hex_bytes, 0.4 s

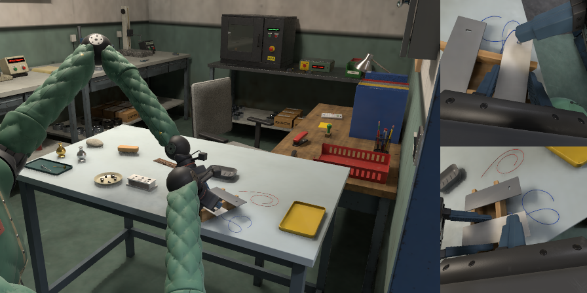R 12 607 1103, 49 64 59, 69 13 -71, 0. L -32 631 1155, 47 73 -50, -73 0 -69, 49. Camera 676, 1 35 94, 100 -3 0

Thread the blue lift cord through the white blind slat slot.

8047FB7FC800800800DAB7FF8007FF800800800610
